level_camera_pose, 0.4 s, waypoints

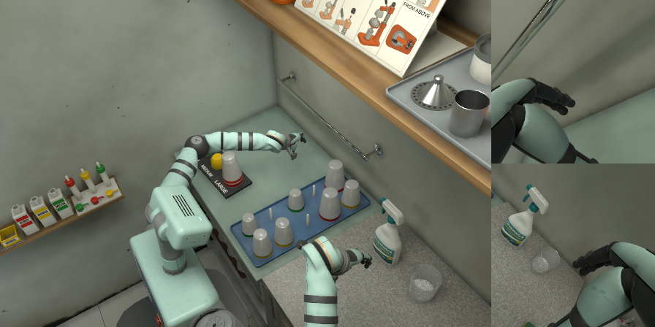R 143 1039 581, 0 100 0, 87 0 48, 81, tips 13 -10 103, 18 89 104, 3 90 105. L 65 1305 1303, 16 97 17, -56 23 -79, 78, tips 12 6 104, 18 -85 106, 3 -84 105. Base. Camera 1478, -8 72 69, 99 12 0
R536760395500600500587500548081t500500500i500500500m500500500 L516826576516597517444523421078t500500500i500500500m500500500 B500500500

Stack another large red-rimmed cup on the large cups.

L552827559522595522433531432078
